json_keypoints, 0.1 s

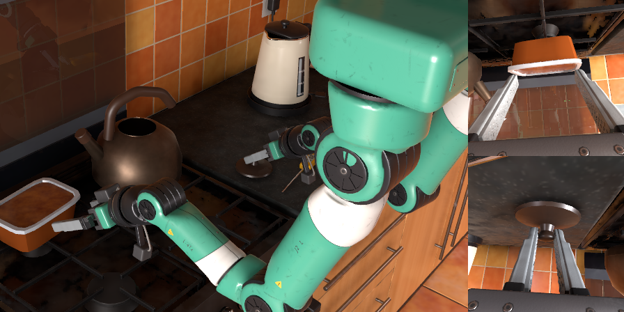R 504 -309 32, 76 -16 -63, 21 98 0, 22. L 535 200 119, 84 0 -54, 0 100 0, 80. Base. Camera -312 904 920, 50 -69 -52, -78 -62 7
{"right": {"points": [413.1, -289.2, 108.4, 499.5, -328.9, 32.4, 508.2, -288.3, 32.4]}, "left": {"points": [433.5, 199.7, 183.6, 534.5, 249.7, 118.8, 534.6, 149.7, 118.8]}, "base": [0.0, 0.0, 0.000]}

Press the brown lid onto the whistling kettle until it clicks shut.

{"right": {"points": [412.6, -288.8, 107.9, 501.6, -318.3, 32.2, 505.8, -298.6, 32.2]}, "left": {"points": [433.5, 199.7, 183.5, 534.4, 249.7, 118.7, 534.5, 149.7, 118.7]}, "base": [0.0, -0.2, 0.000]}
